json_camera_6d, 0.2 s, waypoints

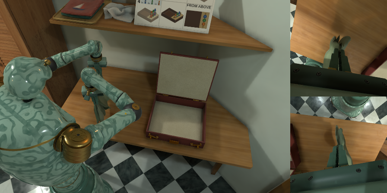R -286 32 1184, -2 66 75, -99 8 -9, 4. L -299 -151 1345, -2 66 75, 100 -2 4, 4. Base. Camera 1184, 1 -66 -75
{"right": {"position": [-0.286, 0.032, 1.184], "rotation": [0.124, 0.748, -0.652, -0.992, 0.083, -0.094], "gripper": 0.004}, "left": {"position": [-0.299, -0.151, 1.345], "rotation": [-0.040, -0.747, 0.664, 0.999, -0.017, 0.042], "gripper": 0.004}, "base": [0.000, 0.000, 0.000]}

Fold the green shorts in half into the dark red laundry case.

{"right": {"position": [-0.266, 0.027, 1.175], "rotation": [0.227, 0.729, -0.645, -0.974, 0.161, -0.160], "gripper": 0.000}, "left": {"position": [-0.304, -0.154, 1.333], "rotation": [-0.144, -0.740, 0.657, 0.989, -0.095, 0.111], "gripper": 0.000}, "base": [0.000, 0.000, 0.000]}
